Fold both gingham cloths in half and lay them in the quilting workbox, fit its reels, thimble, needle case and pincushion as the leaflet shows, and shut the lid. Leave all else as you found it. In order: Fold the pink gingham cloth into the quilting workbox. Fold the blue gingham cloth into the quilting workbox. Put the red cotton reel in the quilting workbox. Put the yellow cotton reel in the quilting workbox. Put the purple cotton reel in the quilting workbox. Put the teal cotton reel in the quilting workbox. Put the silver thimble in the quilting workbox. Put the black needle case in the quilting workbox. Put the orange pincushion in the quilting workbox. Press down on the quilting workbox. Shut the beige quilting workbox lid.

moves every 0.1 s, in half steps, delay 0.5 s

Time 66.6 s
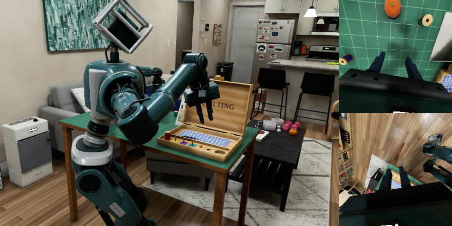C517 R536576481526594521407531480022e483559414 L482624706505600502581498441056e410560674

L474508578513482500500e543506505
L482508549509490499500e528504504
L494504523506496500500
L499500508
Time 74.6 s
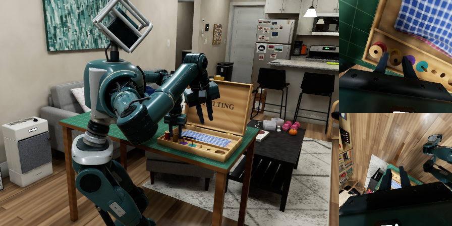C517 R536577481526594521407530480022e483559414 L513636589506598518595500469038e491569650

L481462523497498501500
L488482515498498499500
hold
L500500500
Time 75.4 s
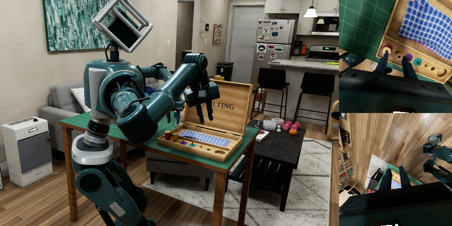C517 R536576481526594521407531480022e483559414 L509619593505599515595499470038e485560657

hold
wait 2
L497500525499498502518
L493500553498496506500
L488504585497496508500
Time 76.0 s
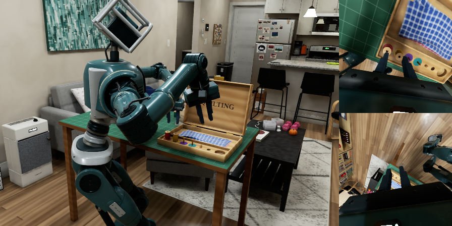C517 R536576480526594521407530480022e483559413 L509619593505599515595500470038e485560657

L483506606497494509500
L471506619495494509500
L462504627494494506500
L454504626494496504500
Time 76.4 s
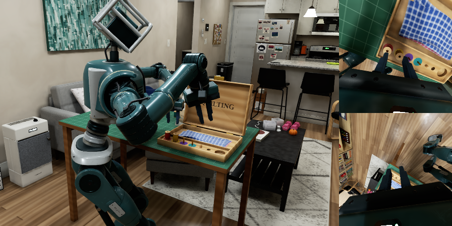C517 R536577480526594521407530480022e482559413 L509619594505599515596500471044e483560658

L449502624495496502500
L439502620496496501500
L432502618496496501500
L429502613496498499500
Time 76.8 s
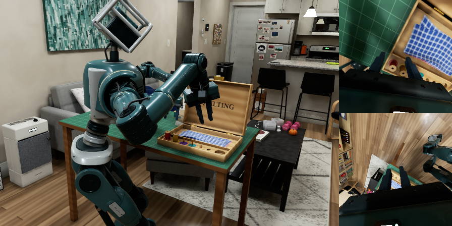C517 R536577480526594521407530480022e482559413 L505619615498599512597505474056e463561670

L425502611496498499500
Re500498500 L420504609e384498466
L414504607498498499500
L416504603499498497500
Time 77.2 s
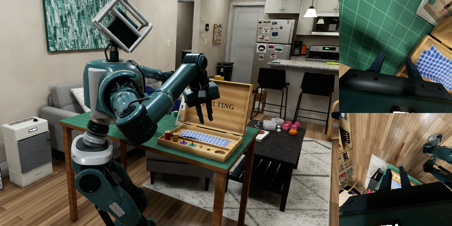C517 R536577480526594521407530480022e482559413 L494620641496600507597506477056e432560676

L411504604
L412504602501500498500e437498462
L412506602501500498500e448504466
L412510602501498498500e461504473
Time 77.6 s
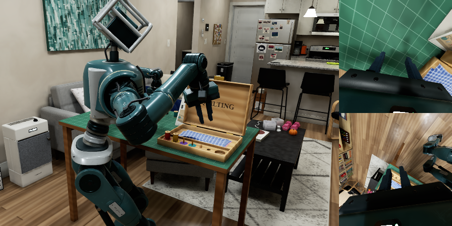C517 R536576480526594521407531480022e482559413 L478621664496600504598505478056e406559672

L411512599501498498500e473502480
L419514588501498498500e483502488
L433514573501500498500
L453512553501500498500
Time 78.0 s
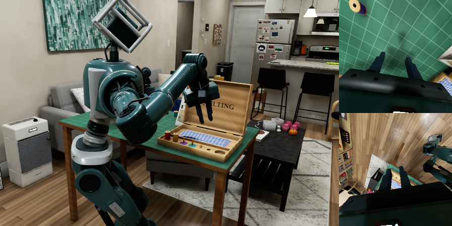C517 R536577480526594521407531480022e482559413 L459622686498600502598503479056e389558663

L471508534
L486504516
hold
hold
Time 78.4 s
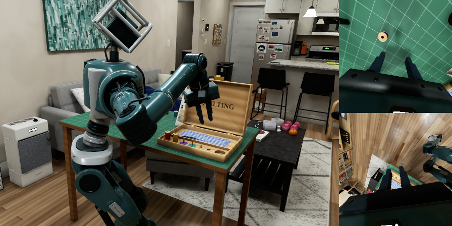C517 R536577480526594521407531480022e482559413 L441624706499600501598501481056e383559659

hold
hold
L496524501
L494548500
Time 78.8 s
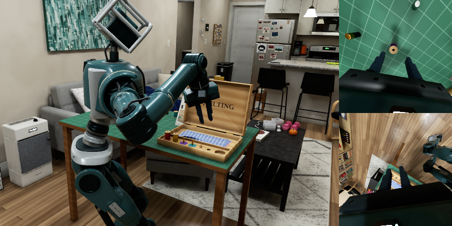C517 R536576480526594521407531480022e482559413 L433626714500600501598500481056e383559658

Re500498500 L496562501e505512504
L497562501
L499550502
L500536500
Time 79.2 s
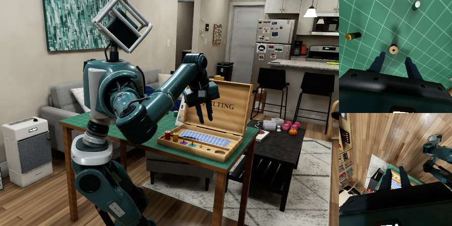C517 R536576480526594521407531480022e482559413 L433626714500600501598500481056e383559658

L500520500
hold
hold
L500498500500500500463
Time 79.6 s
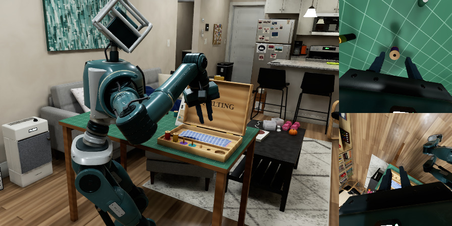C517 R536576480526594521407530480022e482558413 L432637714500600501598500481056e384561660

hold
hold
hold
hold
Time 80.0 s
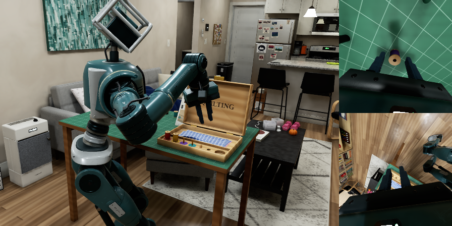C517 R536576480526594521407531480022e482558413 L432642714500600501598500481056e385561661

hold
hold
hold
L500476500
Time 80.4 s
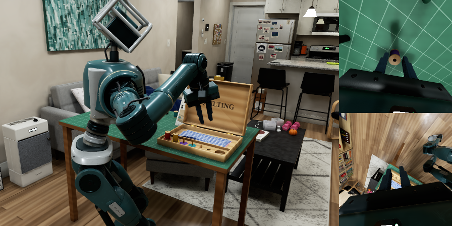C517 R536577480526594521407530480022e482558413 L432642714500600501598500481034e385561661

L506452494
L528446470498506499500e488494491
L553456441494512498500e495502496
L573476416492516499500e503500503
L582492402491518501500e515498512
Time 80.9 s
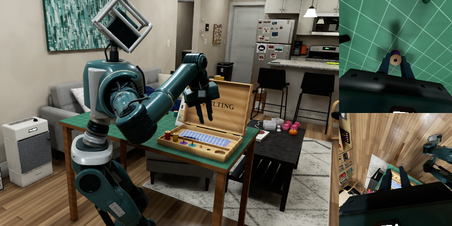C517 R536577480526594521407530480022e482558413 L432642714500600501598500481028e385561661

L587500395491522501500e525498520
L588500394492522499500e533500525
L586498393492520499500e539502527
L585494390494520500500e550504531
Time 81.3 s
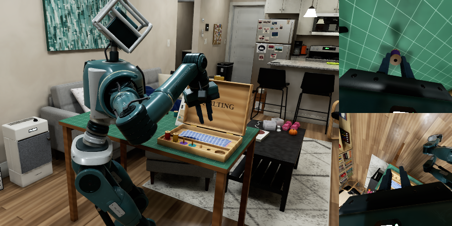C517 R536576480526594521407530480022e482559413 L440632706501600499597499475028e383560659

L581490389496518501500
L578490390496514501500
L576490389497510501500
L576492389497508501500
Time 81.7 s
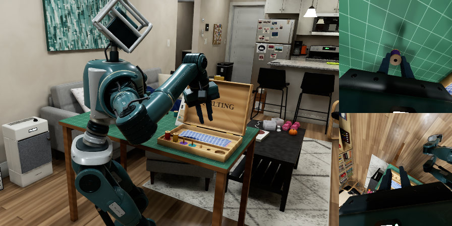C517 R536577480526594521407530480022e482559413 L458631685500600494592498461028e388560662

L575492389498508499500
L574492391500508500500
L575492389500508500500
L573492388500508500500e644496503
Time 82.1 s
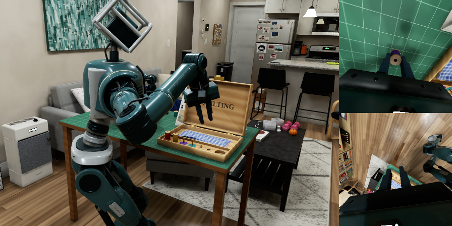C517 R536576480526594521407531480022e482558413 L475630662498600492587497451028e400560669

L571494386502510501500
L571492387503514499500
L567496386503516497500
L565496385503518497500
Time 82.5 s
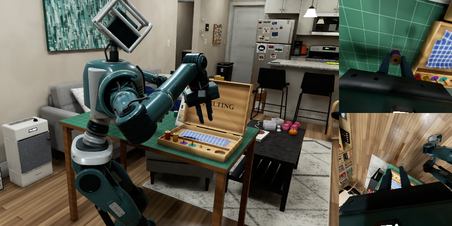C517 R536576480526594521407531480022e482558413 L489628641498600492584498446028e423560676

L563496387506520496500e632496429
L559496390506520496500e618492422
L551498408505518493500
L539500427504516495500
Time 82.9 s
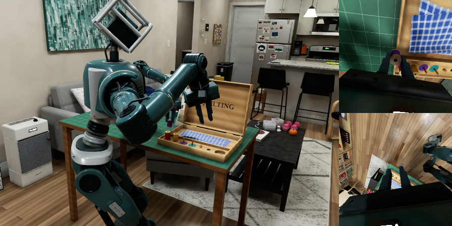C517 R536577480526594521407530480022e482558413 L506626615497600494579499439028e453560674

L523500453501512496500
L515500471501506498500
L507500488
L503500497500502500500
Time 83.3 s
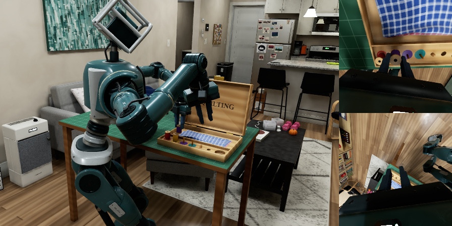C517 R536577480526594521407530480022e483559413 L519626591499600499570500428028e481560659

hold
L500500500500500500500
hold
hold
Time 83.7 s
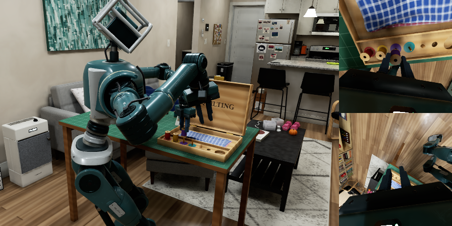C517 R536576480526594521407531480022e483559413 L524626582501600501565500424028e491560650

L499510502
L499520502
L500526500
L500526500
L500528500
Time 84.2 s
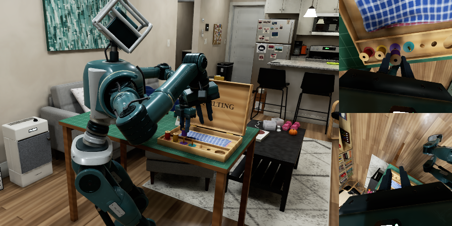C517 R536576480526594521407531480022e482559413 L524626582501600501564500423028e492560649

L500526500
L498524499
L498522499
L500514500
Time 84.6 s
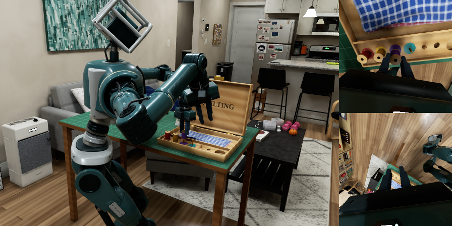C517 R536576480526594521407530480022e482559413 L524630582501600501564500423028e492562649

hold
hold
L502506501500500500510
hold
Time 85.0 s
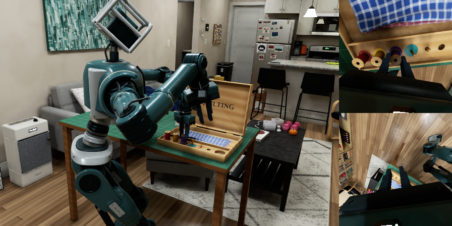C517 R536577480526594521407531480022e482559413 L524635582501600501564500423028e492565649

hold
L500500500
L500494500
L500474500
L499448504500500500518
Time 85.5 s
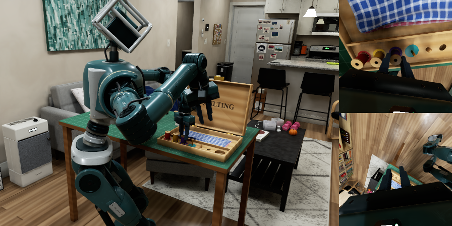C517 R536576480526594521407531480022e482559413 L524636582501600501564500423028e492565648

L492424523e482454525
L482412549501500503500
L471416581
L462428603503500503500
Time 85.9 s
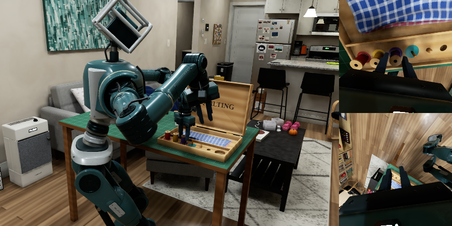C517 R536576480526594521407530480022e482559413 L524636582501600501564500423038e492566648

L458440617505502504500
L457446623506502502500
L459456625505506498500
L461462631505508493500
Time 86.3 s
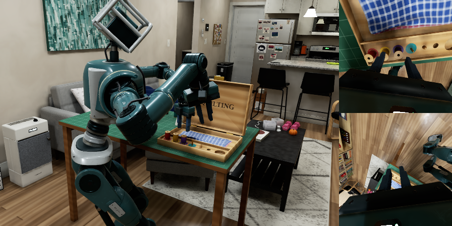C517 R536576480526594521407531480022e482558413 L522622587501600501564500423056e488557653

L465472632506512489500e367506537
L469480633507514488500e368512524
L475486638507516488500e379516511
L481492640508516490500
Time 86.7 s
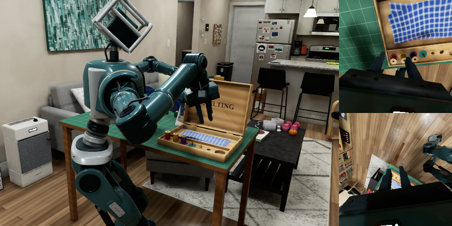C517 R536577480526594521407530480022e482558413 L514608610500600504564503423056e468552668

L490496639506516494500
L496500639506516496500
L504504642505516498500
L508510641504516499500
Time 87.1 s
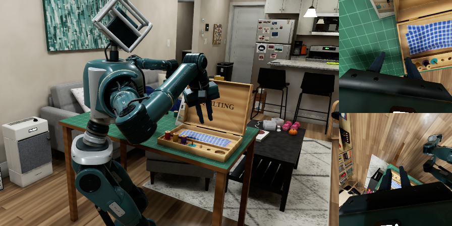C517 R536576480526594521407531480022e482558413 L506602637507600506558501418056e440553676

L514520637504516501500
L520532633503518503500
L528554621501522504500
L533574603498524506500
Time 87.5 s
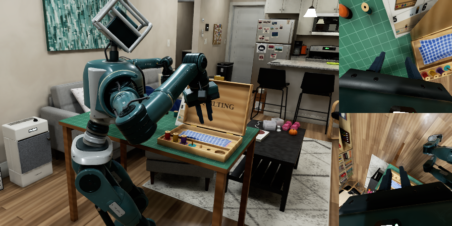C517 R536576480526594521407531480022e482558413 L503601666513599509548501412056e423557676

Re500502500 L535584574496524505500e574502501
L532582546496520505500
L526560522499514504500
L516542508499508504500
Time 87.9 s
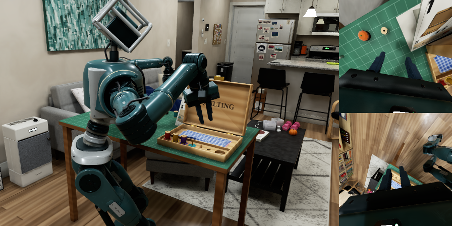C517 R536576480526594521407531480022e482558413 L505605695513599508537503407056e424557676

L510520502
L504508499500502500500
hold
hold
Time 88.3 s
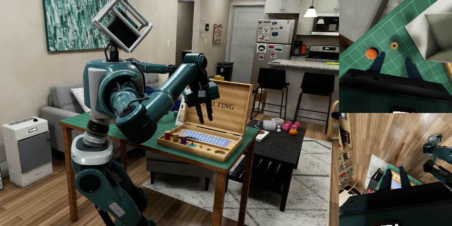C517 R536576480526594521407531480022e482559413 L511620711510599503521500402056e439558676

L500524500
L499548502
L502564501
L504562501
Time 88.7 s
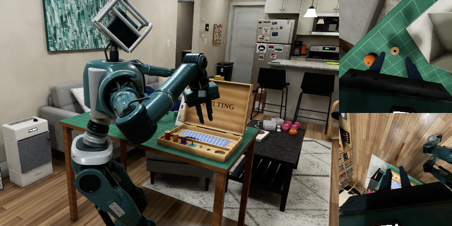C517 R536576480526594521407531480022e482558413 L513626712508600501517500401056e443560676

L503550499
L502536501
L502518501
hold
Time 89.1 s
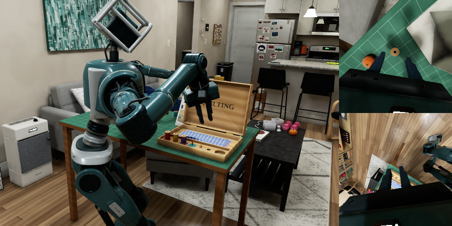C517 R536577480526594521407531480022e482558413 L513630712508600502517500401056e444561676

hold
L500500500500500500463
hold
hold
